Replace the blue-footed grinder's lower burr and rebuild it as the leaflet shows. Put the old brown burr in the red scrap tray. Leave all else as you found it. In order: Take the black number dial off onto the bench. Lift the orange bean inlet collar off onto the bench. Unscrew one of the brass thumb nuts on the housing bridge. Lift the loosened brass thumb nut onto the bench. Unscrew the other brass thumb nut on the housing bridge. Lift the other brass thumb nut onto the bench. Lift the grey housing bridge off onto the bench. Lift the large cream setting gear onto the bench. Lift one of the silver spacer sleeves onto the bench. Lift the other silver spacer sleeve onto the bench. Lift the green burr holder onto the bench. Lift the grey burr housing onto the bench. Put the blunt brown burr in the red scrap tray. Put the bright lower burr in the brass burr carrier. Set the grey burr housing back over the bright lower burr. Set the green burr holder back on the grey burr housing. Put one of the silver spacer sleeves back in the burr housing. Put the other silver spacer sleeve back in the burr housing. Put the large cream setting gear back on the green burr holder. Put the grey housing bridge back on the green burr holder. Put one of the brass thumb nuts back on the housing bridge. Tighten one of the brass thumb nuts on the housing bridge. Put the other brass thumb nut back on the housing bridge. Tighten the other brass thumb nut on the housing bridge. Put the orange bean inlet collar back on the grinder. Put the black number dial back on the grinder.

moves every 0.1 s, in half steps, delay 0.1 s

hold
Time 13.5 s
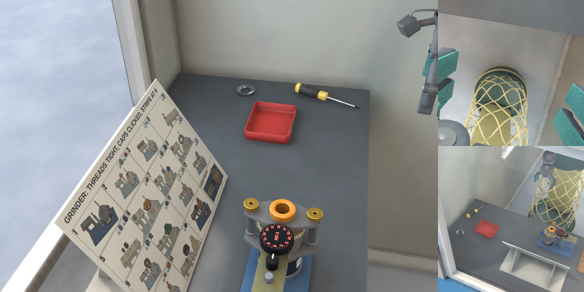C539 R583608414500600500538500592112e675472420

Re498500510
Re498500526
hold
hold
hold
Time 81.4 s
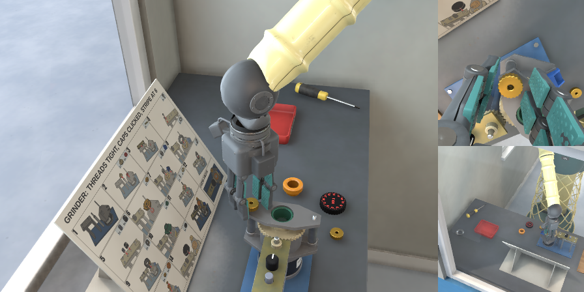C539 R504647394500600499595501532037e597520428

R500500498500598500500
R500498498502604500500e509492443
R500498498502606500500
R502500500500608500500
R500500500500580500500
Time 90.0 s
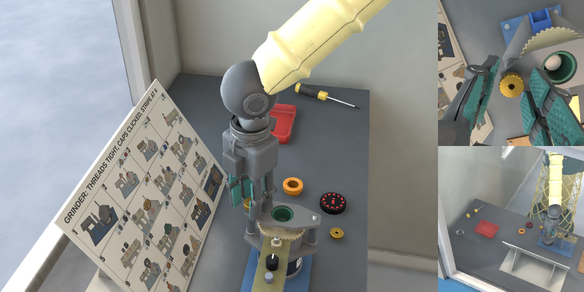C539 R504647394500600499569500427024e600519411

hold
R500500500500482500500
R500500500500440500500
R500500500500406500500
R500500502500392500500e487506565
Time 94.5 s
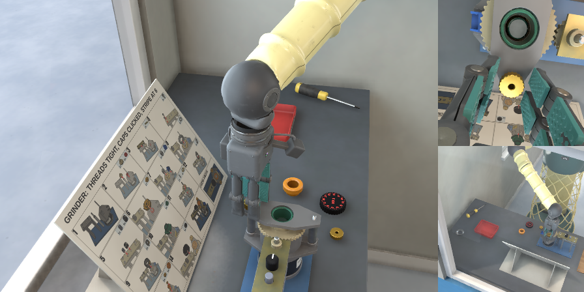C539 R504648394499600500442499418037e591549467

R500498500500606500500
R502500500500606500500
R500498500500604500500e504474478
R500498498500608500500
R500500500500610500500
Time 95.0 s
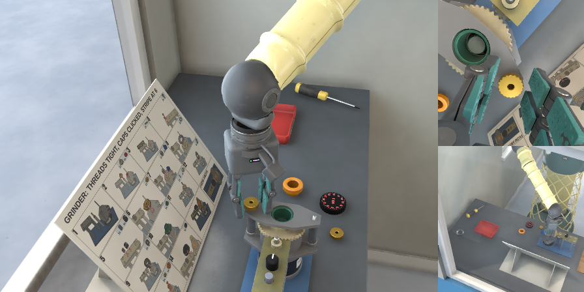C539 R504647394499600500400499504037e591541462

R500498500500610500500e505470472
R502498500500610500500
R500500500500612500500e505472468
R500500498500610500500
R500498498500608500500
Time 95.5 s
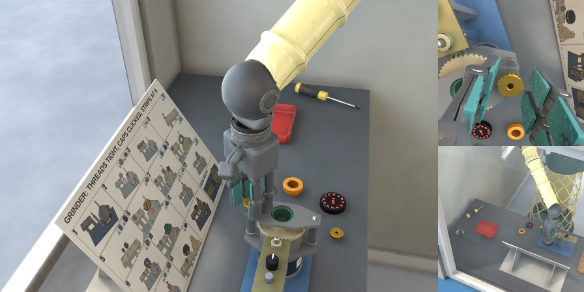C539 R504648394499600500453500588037e593533453

R502498498500610500500e507470459
R500498500500612500500
R500500500500610500500
R500498500500610500500e508474451
R502498498500610500500
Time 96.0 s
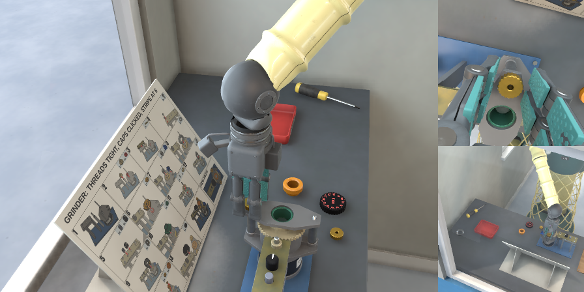C539 R504648394500600500552501586037e595525440

R500498500500610500500
R500500500500610500500e509480445
R500500500500610500500
R500500500500610500500e509486443
R500500498500610500500
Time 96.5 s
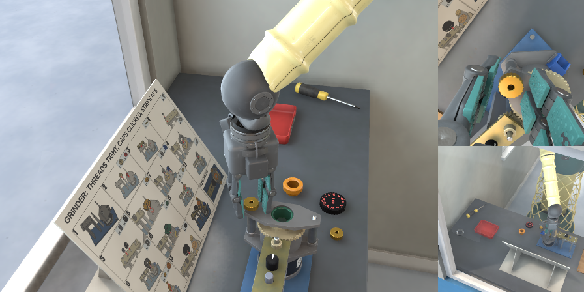C539 R504648394500600499600500499037e597520425

R500498498500608500500
R500498500502610500500e512492439
R502498500502586500500
R502500500500542500500
hold
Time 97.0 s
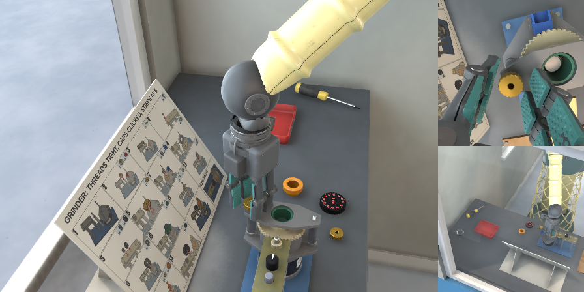C539 R504647394500600500569500427037e600518412

hold
R500500500500498500463
hold
hold
hold
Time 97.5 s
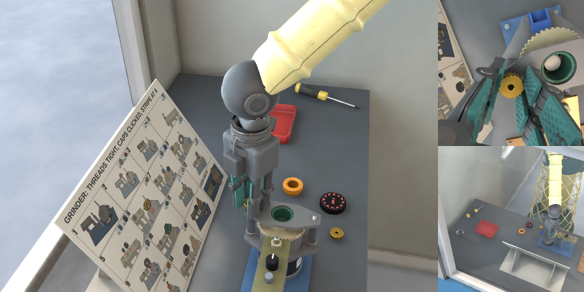C539 R504648394500600499569500428023e599518412

R500498500500476500500
R500500500500432500500
R500500500500400500500
R500500500500390500500e490508563
R500500500500390500500
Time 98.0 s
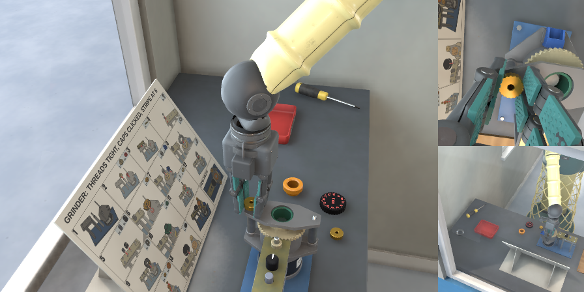C539 R504647394500600500599500484023e598519422

R500500500500392500500
R500500500498390500500e489518565
R500500500498388500500
R500500500498390500500e490524563
R500500500500390500500
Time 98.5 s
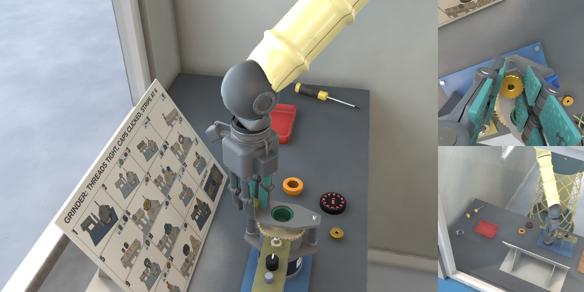C539 R504647394499600500564500577023e595524438

R500500498500390500500e489530557
R500500500500390500500
R500500500498390498500
R500500500500390498500
R500500500500390500500e493534545
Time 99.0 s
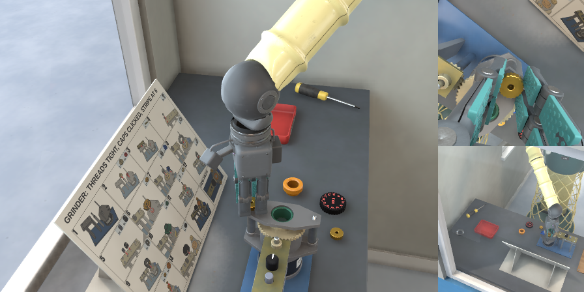C539 R504647394500600500477500597023e593530449

R500500500498388500500
R500500500498390500500
R500500500500390500500e495532534
R500500500500390500500
R500500500498390500500
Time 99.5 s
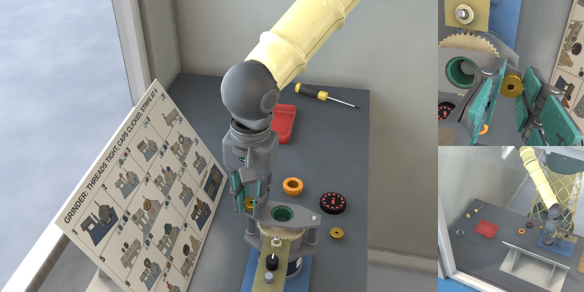C539 R504647394500600500402500520023e591540461

R500500500500390500500e497532530
R500500500500392500500
R500500500500394500500
R500500500500396500500e498528522
R500500500500396500500
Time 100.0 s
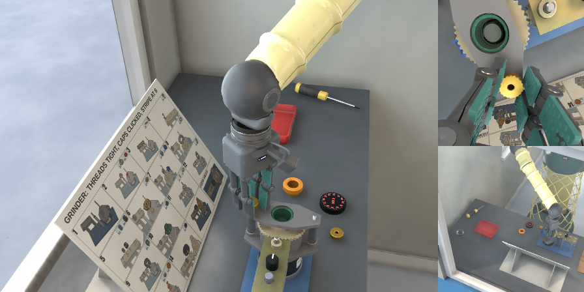C539 R504647394499600500431500428023e591548467

R500500500500396500500e497528518
R500500500500394500500
R500500500500396500500
R500500500500404500500e498524512
R500500500500442500500
